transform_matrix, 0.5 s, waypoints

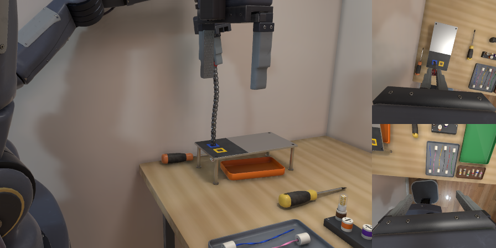R 409 -194 342, 0 0 -100, 0 -100 0, 110. L 645 165 324, 17 -3 -98, -5 -100 2, 11. Camera 106 -575 410, 49 82 -28, 86 -51 -1
right matrix: 1.000 0.000 -0.002 0.409 0.000 -1.000 0.000 -0.194 -0.002 0.000 -1.000 0.342; gripper: 0.110
left matrix: 0.984 -0.052 0.171 0.645 -0.048 -0.998 -0.030 0.165 0.173 0.022 -0.985 0.324; gripper: 0.011

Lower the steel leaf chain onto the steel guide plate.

right matrix: 1.000 0.000 -0.001 0.409 0.000 -1.000 0.000 -0.194 -0.001 0.000 -1.000 0.342
left matrix: 0.989 -0.051 0.139 0.644 -0.049 -0.999 -0.022 0.165 0.140 0.015 -0.990 0.310; gripper: 0.000
